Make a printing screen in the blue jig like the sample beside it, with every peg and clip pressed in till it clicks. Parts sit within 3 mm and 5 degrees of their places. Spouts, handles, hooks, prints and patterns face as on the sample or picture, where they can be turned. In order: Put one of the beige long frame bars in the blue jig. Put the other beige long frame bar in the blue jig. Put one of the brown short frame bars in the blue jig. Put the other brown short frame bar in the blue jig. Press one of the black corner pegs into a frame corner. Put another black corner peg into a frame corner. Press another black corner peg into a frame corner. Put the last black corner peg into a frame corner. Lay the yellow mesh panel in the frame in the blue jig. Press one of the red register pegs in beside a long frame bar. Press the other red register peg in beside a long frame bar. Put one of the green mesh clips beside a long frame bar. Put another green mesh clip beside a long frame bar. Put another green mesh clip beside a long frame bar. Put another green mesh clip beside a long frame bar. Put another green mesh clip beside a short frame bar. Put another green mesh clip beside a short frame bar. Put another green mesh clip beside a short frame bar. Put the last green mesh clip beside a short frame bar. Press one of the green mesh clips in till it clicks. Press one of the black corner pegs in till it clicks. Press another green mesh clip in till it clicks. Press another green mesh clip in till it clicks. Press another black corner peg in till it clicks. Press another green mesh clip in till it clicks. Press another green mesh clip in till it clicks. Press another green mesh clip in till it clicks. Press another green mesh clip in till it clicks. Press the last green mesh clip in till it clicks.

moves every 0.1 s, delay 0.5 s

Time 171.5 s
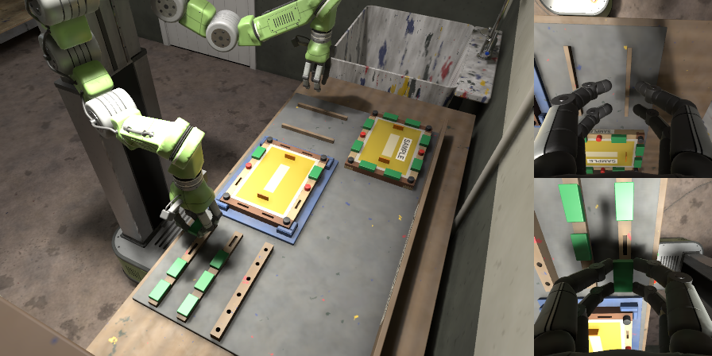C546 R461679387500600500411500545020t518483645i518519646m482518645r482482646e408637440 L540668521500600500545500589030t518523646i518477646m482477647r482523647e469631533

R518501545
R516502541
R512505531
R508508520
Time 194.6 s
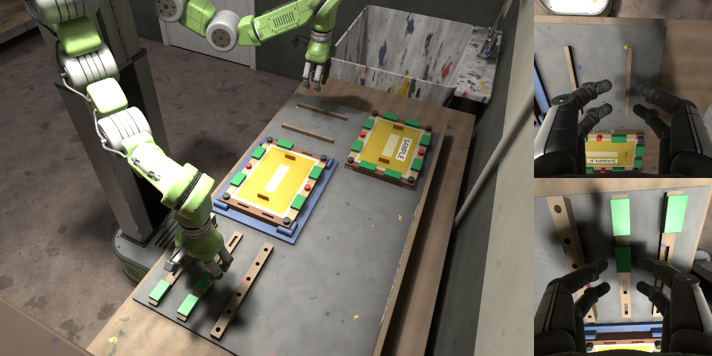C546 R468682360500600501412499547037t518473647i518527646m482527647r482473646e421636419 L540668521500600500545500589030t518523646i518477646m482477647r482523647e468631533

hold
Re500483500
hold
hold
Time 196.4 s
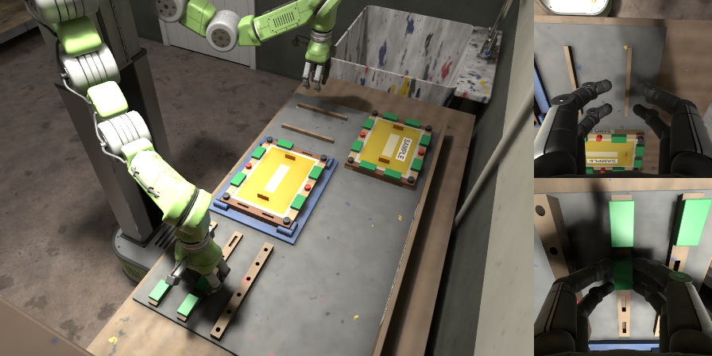C546 R467691359500600500410500544025t518480647i518520647m482520647r482480647e420639420 L540668521500600500545500589030t518523646i518477646m482477647r482523647e468631533

R499495501t500518492i500473487m500473487r500527487
R499490501m500472487
R499482501
R500475502
R504474506501503500500
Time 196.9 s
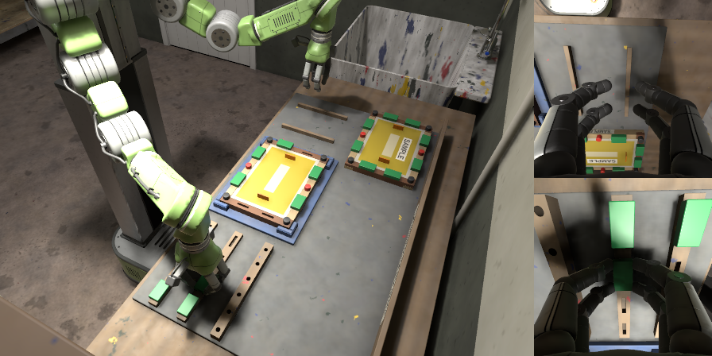C546 R466692359501600500410500544020t518482646i518518646m482518646r482482646e420639420 L540668521500600500545500589030t518523646i518477646m482477647r482523647e468631533

R508478514501506500500
R515486525500511500500
R522493536500516500500
R526497542501518500500
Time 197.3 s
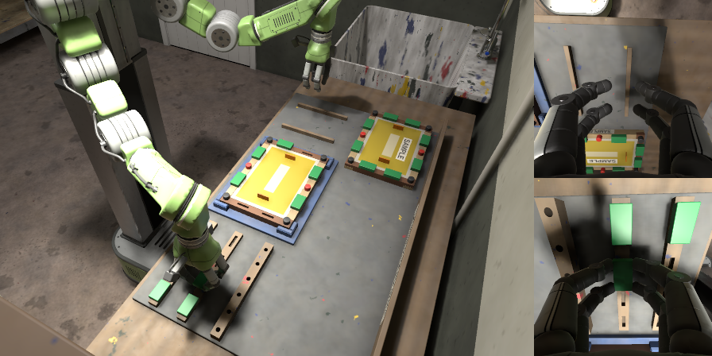C546 R466688359501600500410501544020t518482646i518518646m482518646r482482646e420638420 L540668521500600500545500589030t518523646i518477646m482477647r482523647e468631533

R528498545501519500500
R528499545500520500500
R528500545500520500500
R528500546501520500500
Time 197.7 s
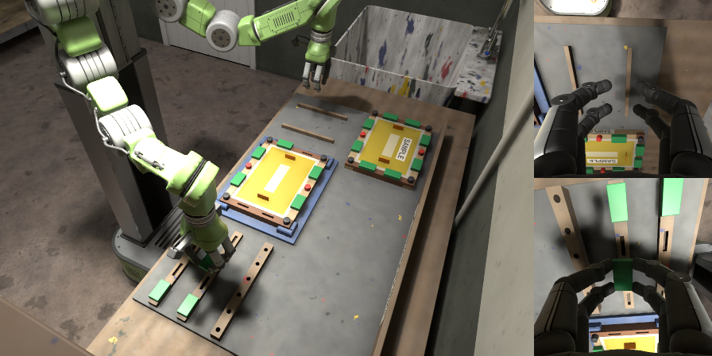C546 R470679365501600500415501552020t518482646i518518646m482518646r482482646e421636422 L540668521500600500545500589030t518523646i518477646m482477647r482523647e468631533

R528499545501520500500
R528499545501520500500
R527500545501520500500
R527499545501520499500
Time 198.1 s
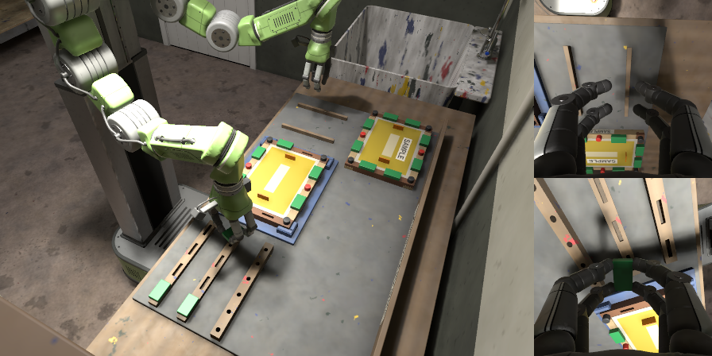C546 R482678383500600499433501574020t518482646i518518646m482518646r482482646e424639429 L540668521500600500545500589030t518523646i518477646m482477647r482523647e468631533

R528499545501520499500
R528499544501520499500
R527499544500520500500
R527499545500521500500
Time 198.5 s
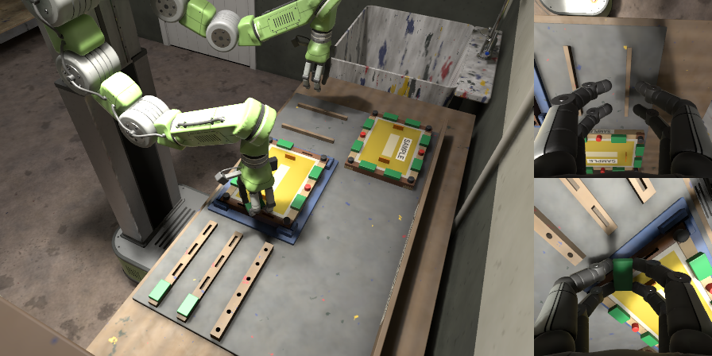C546 R494678403500600500458500591020t518482646i518518646m482518646r482482646e429640434 L540668521500600500545500589030t518523646i518477646m482477647r482523647e468631533

R527499544501520499500
R527499544501520499500
R528499544501520499500
R527499543500520499500
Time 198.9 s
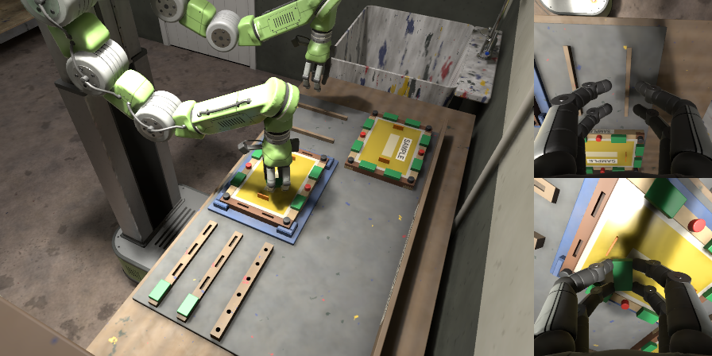C546 R508678424500600500490500599020t518482646i518518646m482518646r482482646e436640440 L540668521500600500545500589030t518523646i518477646m482477647r482523647e468631533

R524500540500518499500
R519504531501514499500
R512508521501510499500
R505509510
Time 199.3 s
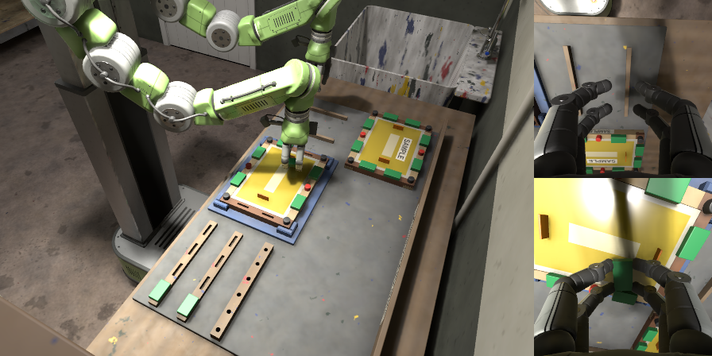C546 R519679441499600500516500599020t518482646i518518646m482518646r482482646e445638446 L541668521500600500545500589030t518523646i518477646m482477647r482523647e468631533

R501507501
R499503498
hold
hold
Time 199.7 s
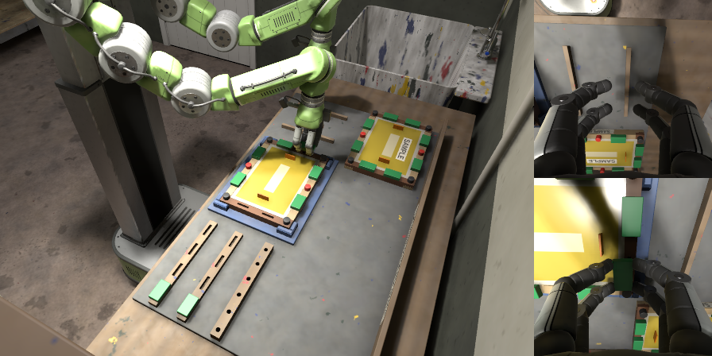C546 R530679458499600500541501591020t518482646i518518646m482518646r482482646e454632453 L541668521500600500545500589030t518523646i518477646m482477647r482523647e468631533

hold
hold
R498499499500501500500
R498499498
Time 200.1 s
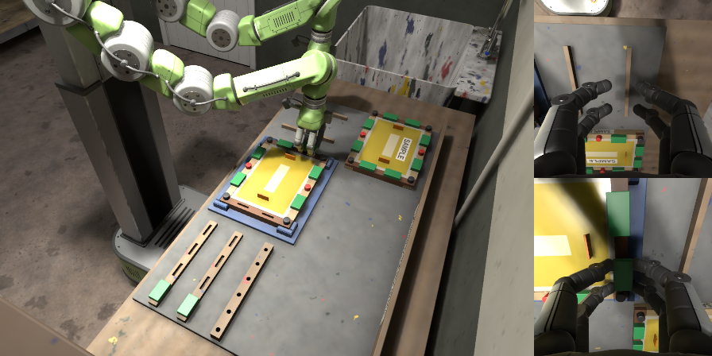C546 R531683461500600500545500590020t518482646i518518646m482518646r482482646e455632454 L540668521500600500545500589030t518523646i518477646m482477647r482523647e468631533

hold
hold
hold
R498501499
R497503499500499500500
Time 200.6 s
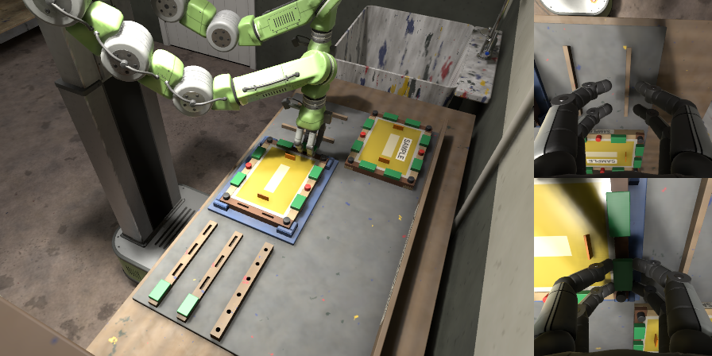C546 R531683461500600500545500589020t518482646i518518646m482518646r482482646e455632454 L541668521500600500545500589030t518523646i518477646m482477647r482523647e468631533

R497505499
R498505499
R499505499
R499504500
hold
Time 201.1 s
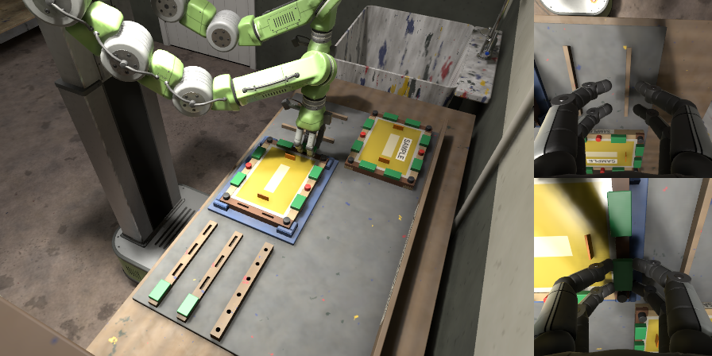C546 R531683460500600500545500589020t518482646i518518646m482518646r482482646e455632454 L541668521500600500545500589030t518523646i518477646m482477647r482523647e468631533

hold
hold
Rt500509497i500486495m500486495r500514495
R498498499t500499500i500499500m500499500r500501500
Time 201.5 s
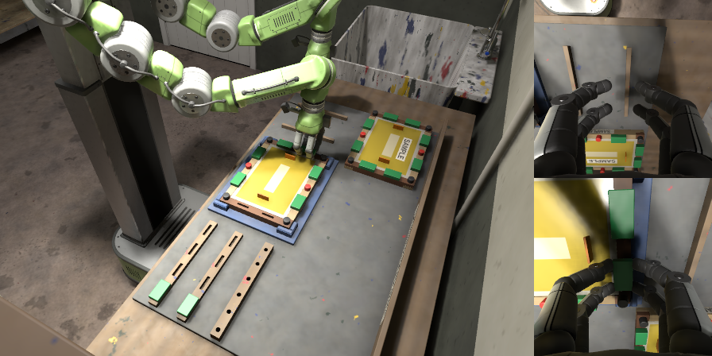C546 R531685460500600500544500590020t518482646i518518646m482518646r482482646e455633454 L541668521500600500545500589030t518523646i518477646m482477647r482523647e468631533

Ri500501500m500501500r500499500
Rt500499500i500501500m500501500r500499500
Rt500499500i500502500m500501500r500499500
R499498500t500498500i500502500m500502500r500498500
R499496500t500494500i500507500m500507500r500493500
R499494499i500506500r500494500
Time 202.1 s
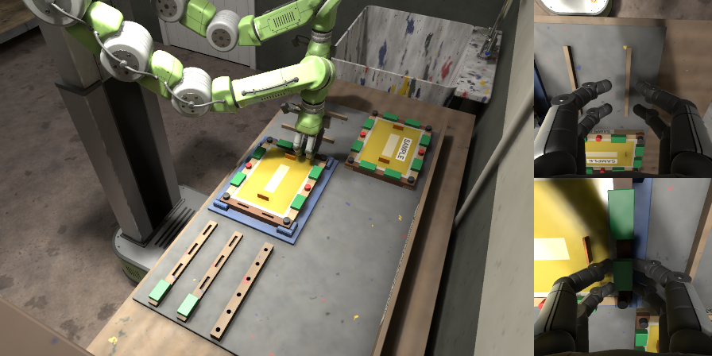C546 R531686460500600500544500590022t518481646i518519646m482519646r482481646e454633454 L541668521500600500545500589030t518523646i518477646m482477647r482523647e468631533

R496489496500499500500t500496500i500504500m500504500
R491484491500496500500
R482486480500492500500t500499500
R474491470500487501500
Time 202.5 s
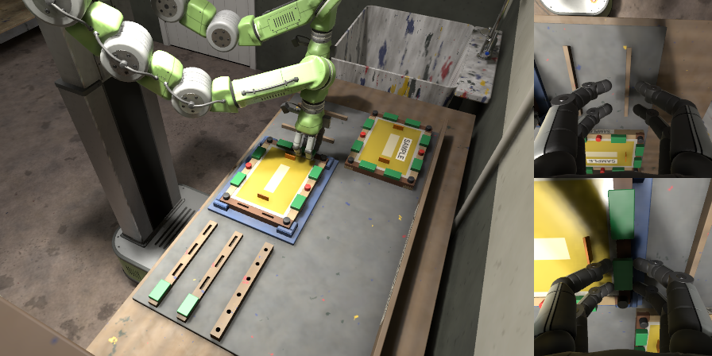C546 R531686460500600500545500590027t518479646i518522647m482521647r482479647e454633454 L541668521500600500545500589030t518523646i518477646m482477647r482523647e468631533

R468496462500484501500
R465499458500483500500
R463500457500482500500
R463500457500482501500
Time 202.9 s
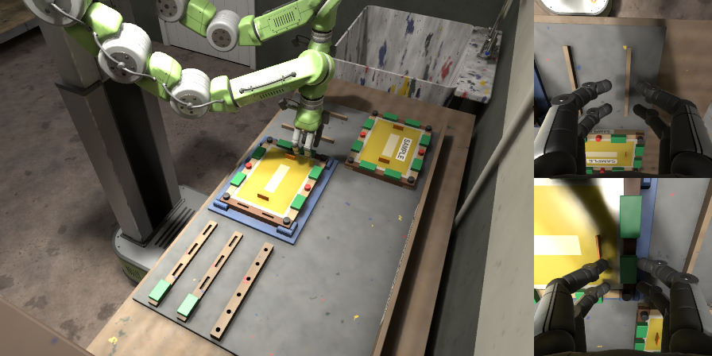C546 R529681457500600500541500591037t518474646i518527647m482527647r482473647e454633453 L541668521500600500545500589030t518523646i518477646m482477647r482523647e468631533

R464500457500482501500
R464501457499482501500
R464501456499482501500
R464500457499482501500
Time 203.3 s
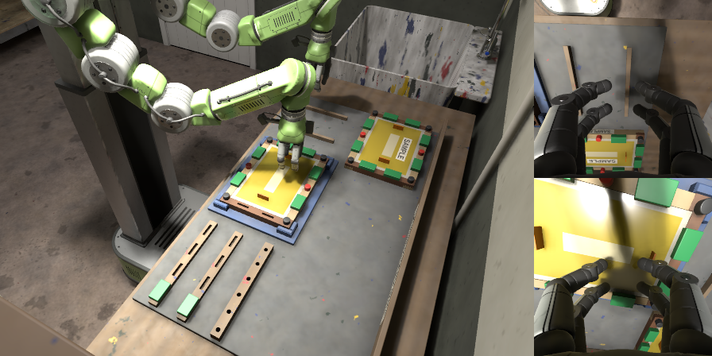C546 R515679441501600500519499598038t518473646i518527647m482527647r482473647e443639447 L540668521500600500545500589030t518523646i518477646m482477647r482523647e468631533

R464500457499482501500
R463500457500482501500
R464500457500482500500
R464500458499482500500
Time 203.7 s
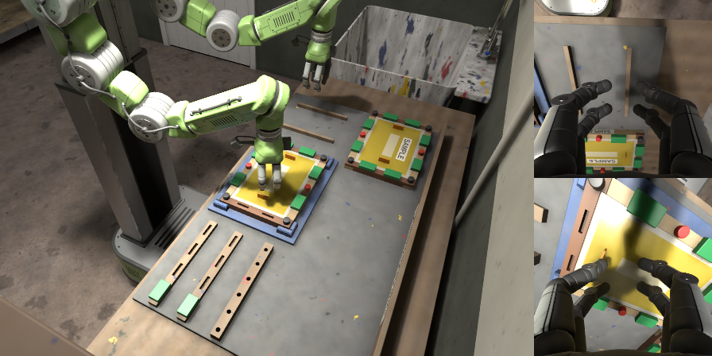C546 R502679425500600501495499600038t518473646i518527647m482527647r482473647e431642441 L540668521500600500545500589030t518523646i518477646m482477647r482523647e468631533

R464500458499482501500
R464500457499482501500
R464500457499482500500
R464500457499482500500
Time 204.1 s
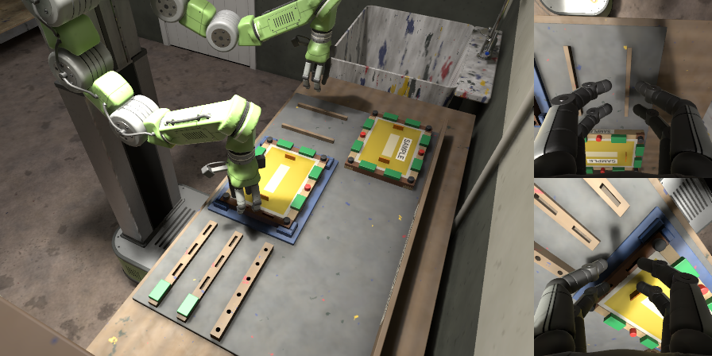C546 R487679407500600501469499595038t518473646i518527647m482527647r482473647e422642438 L540668521500600500545500589030t518523646i518477646m482477647r482523647e468631533

R464500458499482501500
R465499459499482501500
R465499458499482500500
R465500459499482500500
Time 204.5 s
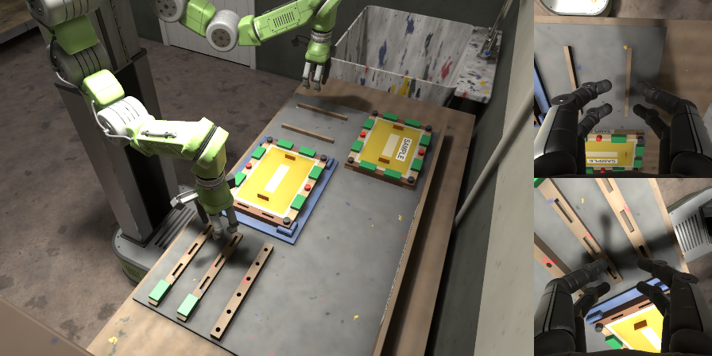C546 R470679386500600501442499582038t518473646i518527647m482527647r482473647e416640435 L540668521500600500545500589030t518523646i518477646m482477647r482523647e469631533

R470503465499485500500
R477508472499488500500
R486515484499493501500
R493519494499497501500
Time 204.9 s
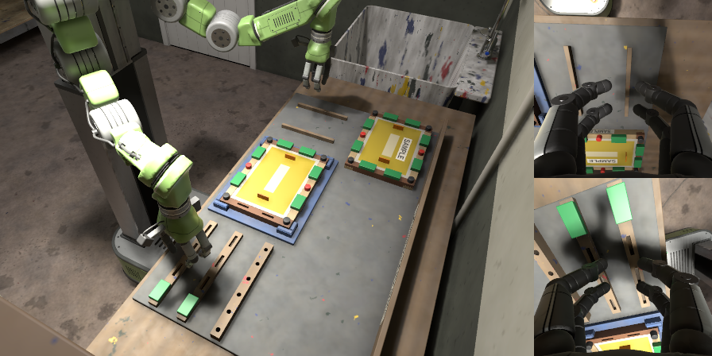C546 R455679368500600501423499564038t518473646i518527647m482527647r482473647e413638429 L540668521500600500545500589030t518523646i518477646m482477647r482523647e469631533

R498516499499499500500
R499510501
R500504501
hold
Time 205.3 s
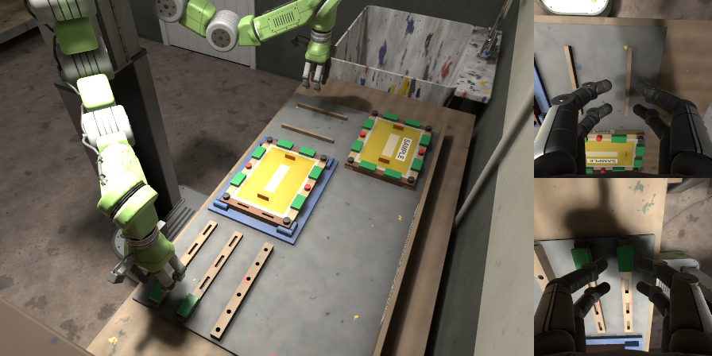C546 R444682353500600501411500546038t518473646i518527647m482527647r482473647e411636422 L540668521500600500545500589030t518523646i518477646m482477647r482523647e469631533

hold
hold
hold
hold
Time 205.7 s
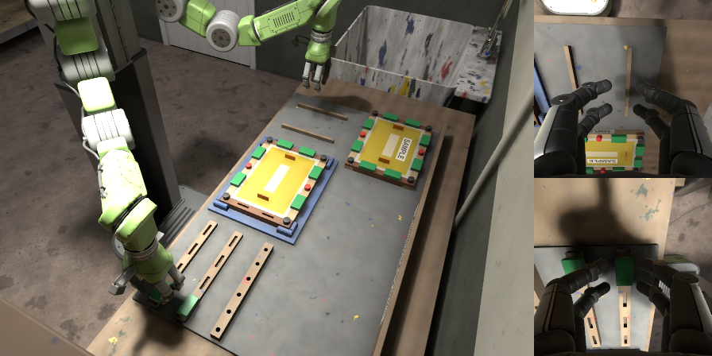C546 R443688353500600500411500545038t518473646i518527647m482527647r482473647e411638421 L540668521500600500545500589030t518523646i518477646m482477647r482523647e468631533

R500499502
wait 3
R498504501t500505500i500495500m500495500r500505500
R498508501
R498508501i500495500m500495500r500505500
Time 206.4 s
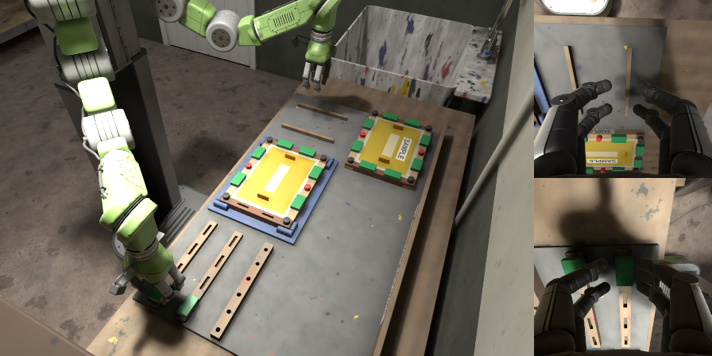C546 R443688353500600500411500545038t518473646i518527647m482527647r482473647e411639422 L540668521500600500545500589030t518523646i518477646m482477647r482523647e468631533

R498505501t500505500i500495500m500495500r500505500
R499502501i500495500m500495500r500505500
Rt500502500i500497499m500497499r500503499
R499500501t500509497i500485495m500485495r500514495
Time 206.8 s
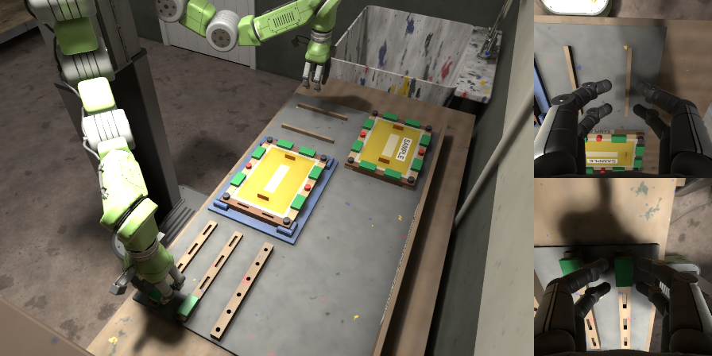C546 R443689353500600500411500545036t518474646i518526647m482526647r482474647e411639422 L540668521500600500545500589030t518523646i518477646m482477647r482523647e468631533

Rt500517492i500474488m500474488r500526488
Rt500521490i500469484m500469484r500531484
Ri500470485
R500495501m500470485r500530485
R500490501
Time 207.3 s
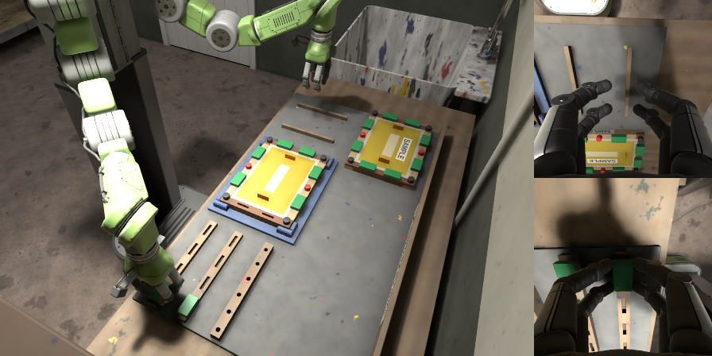C546 R443692353500600500411500545024t518480647i518520647m482520647r482480647e411640422 L540668521500600500545500589030t518523646i518477646m482477647r482523647e468631533

R499482501
R499476501
R503475505501503500500
R508478512501509500500
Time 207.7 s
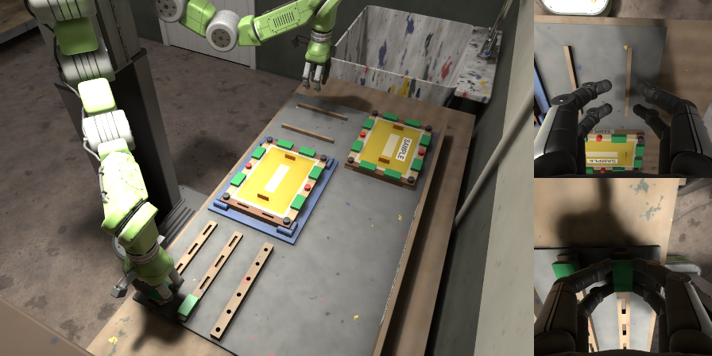C546 R442692353500600500411500545020t518482646i518518646m482518646r482482646e410640423 L540668521500600500545500589030t518523646i518477646m482477647r482523647e468631533

R516485522500517500500
R524492532500524500500
R529496539500529500500
R530499542501532500500
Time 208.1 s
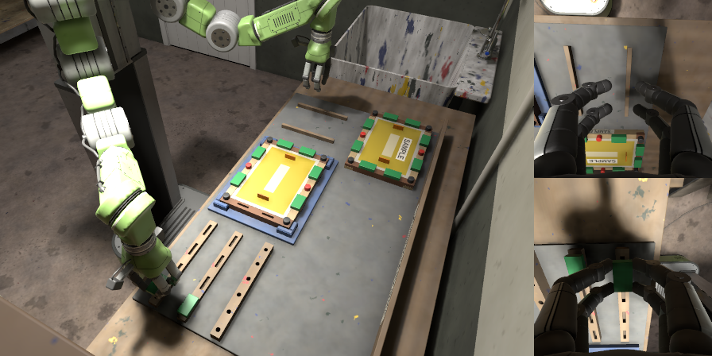C546 R443684353500600500411500545020t518482646i518518646m482518646r482482646e411638422 L540668521500600500545500589030t518523646i518477646m482477647r482523647e468631533

R530500542501533500500
R531500542501533500500
R531500542501533499500
R531500542500533499500
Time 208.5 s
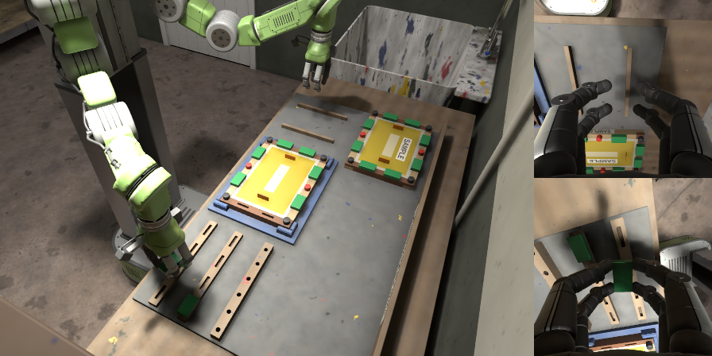C546 R449679362500600500423500564020t518482646i518518646m482518646r482482646e412637426 L540668521500600500545500589030t518523646i518477646m482477647r482523647e468631533

R531499542500532500500
R531499542501532500500
R530500541501532499500
R527502538501530499500
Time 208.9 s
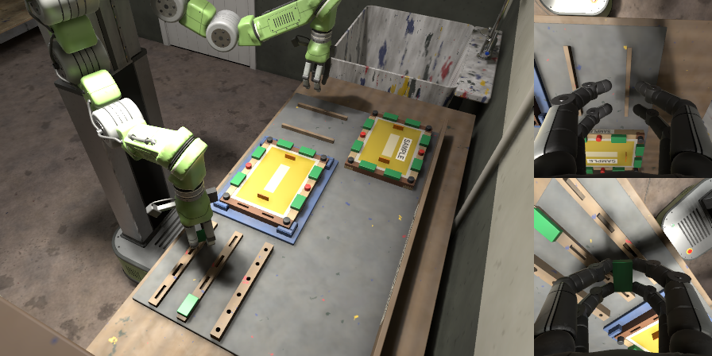C546 R464678382500600500468500595020t518482646i518518646m482518646r482482646e413640433 L540668521500600500545500589030t518523646i518477646m482477647r482523647e469631533

R521505529501523499500
R514508519501515499500
R507508509501508499500
R501506502
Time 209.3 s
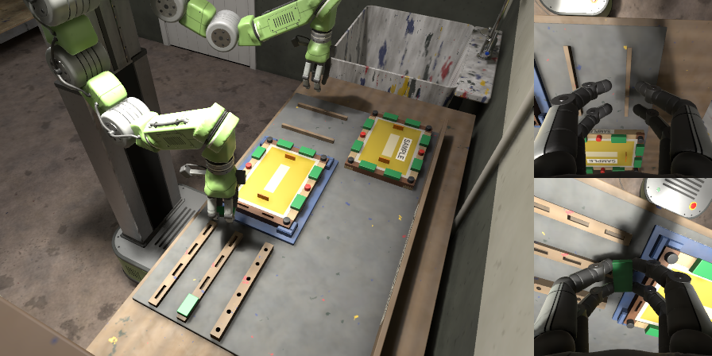C546 R478678400499600500515501599020t518482646i518518646m482518646r482482646e416643437 L540668521500600500545500589030t518523646i518477646m482477647r482523647e468631533

R499503500
R498501500500500500500
hold
hold
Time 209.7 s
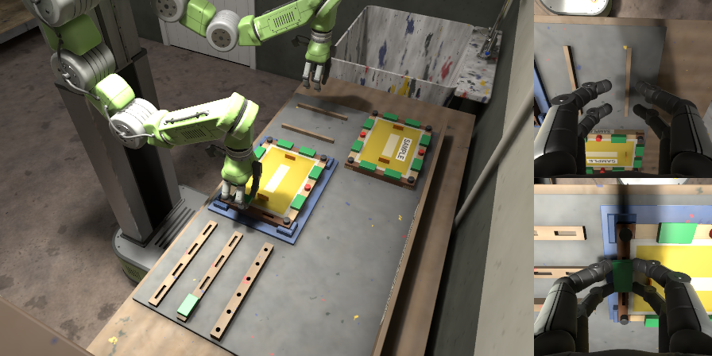C546 R486681410500600500542500591020t518482646i518518646m482518646r482482646e420646440 L540668521500600500545500589030t518523646i518477646m482477647r482523647e468631533

hold
hold
hold
hold
hold
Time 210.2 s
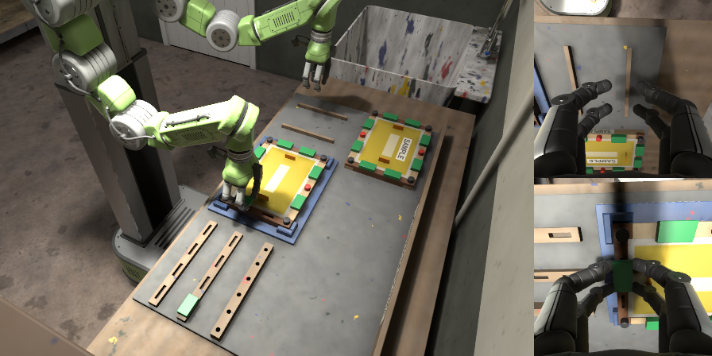C546 R486683411500600500545500589020t518482646i518518646m482518646r482482646e420647440 L540668521500600500545500589030t518523646i518477646m482477647r482523647e468631533

R498502500
R497505499500501501500
R497506499
R499506500
R499505500
R499503500
hold
R499500500
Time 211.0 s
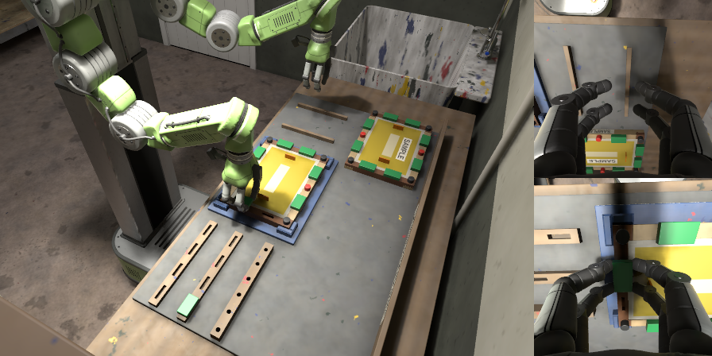C546 R486684411499600500545500589020t518482646i518518646m482518646r482482646e420647440 L540668521500600500545500589030t518523646i518477646m482477647r482523647e468631533

hold
hold
Rt500510496i500484494m500484494r500516494
R499499500t500499500i500499500m500499500r500501500
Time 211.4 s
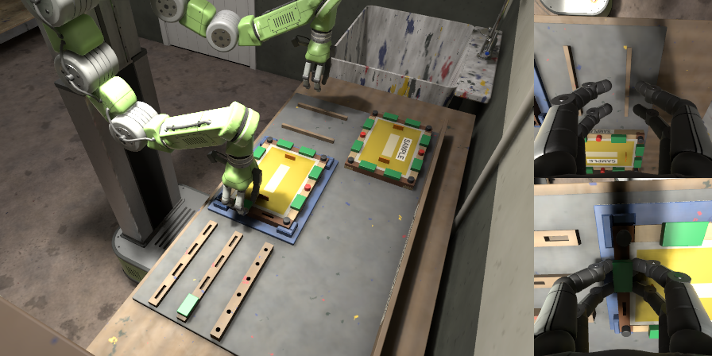C546 R486686411499600500546500589020t518482646i518518646m482518646r482482646e419648440 L540668521500600500545500589030t518523646i518477646m482477647r482523647e468631533

Ri500501500m500501500r500499500
Rt500499500i500501500m500501500r500499500
Rt500499500i500502500m500501500r500499500
R499499500t500498500i500502500m500502500r500498500
R499498500t500494500i500507500m500507500r500494500
R499496500i500506500m500507500
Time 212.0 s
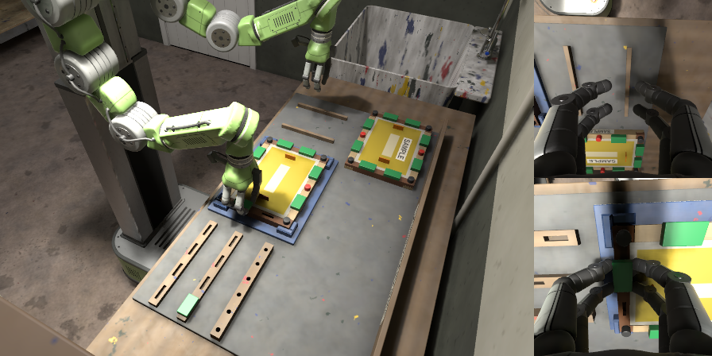C546 R486686411499600500546500589021t518481646i518518646m482518646r482482646e419648440 L540668521500600500545500589030t518523646i518477646m482477647r482523647e468631533

R498490498500499500500m500505500
R497485494500496500500
R493486484500489500500
R488489472500481500500
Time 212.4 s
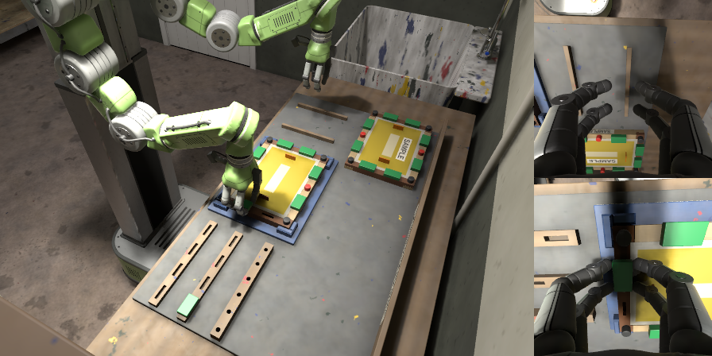C546 R486686411499600500546500589026t518479646i518521646m482520646r482479646e419648440 L540668521500600500545500589030t518523646i518477646m482477647r482523647e468631533

R484493462500474500500
R481497455500469500500
R480500452500467500500
R480500451500466500500
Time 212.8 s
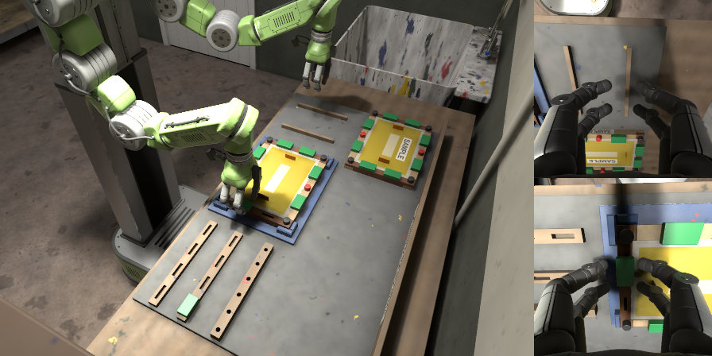C546 R485683410499600500544500590037t518473646i518526646m482527646r482474646e420646439 L540668521500600500545500589030t518523646i518477646m482477647r482523647e468631533

R480499452499466500500
R480498452499467499500
R480499452499467499500
R481499452499467500500
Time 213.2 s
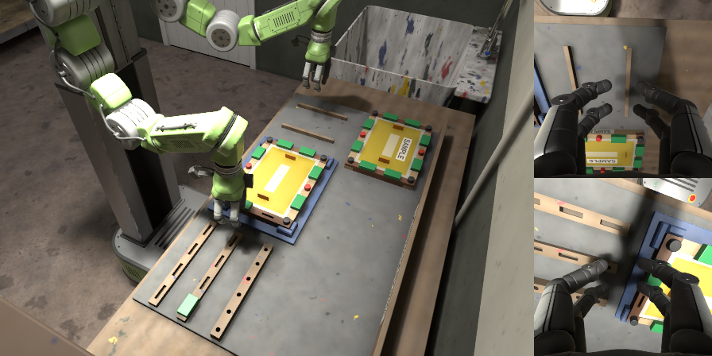C546 R479680395499600501509499600037t518473646i518527646m482527646r482474646e419643435 L540668521500600500545500589030t518523646i518477646m482477647r482523647e468631533

R481499453499467500500
R481500454499468500500
R484504462499473500500
R488509471499479499500
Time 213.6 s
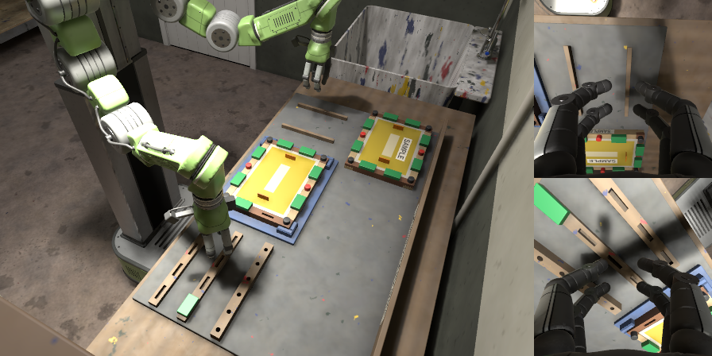C546 R471680374499600501460499592038t518473646i518527646m482527646r482474646e420639426 L540668521500600500545500589030t518523646i518477646m482477647r482523647e468631533

R493514484499488499500
R497517494499495500500
R499515500
R500509501
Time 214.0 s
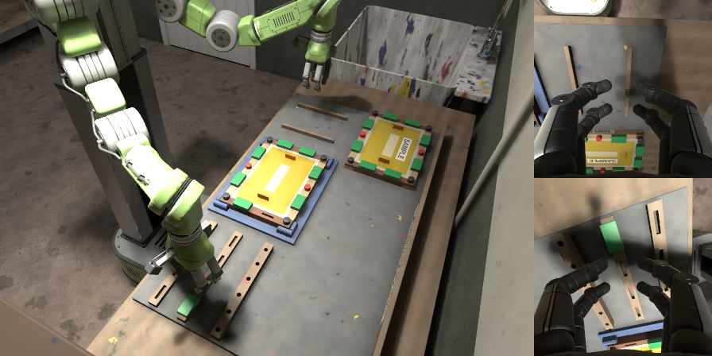C546 R463680353499600501422499563038t518473646i518527646m482527646r482474646e421634415 L540668521500600500545500589030t518523646i518477646m482477647r482523647e468631533

R500504501
hold
hold
hold
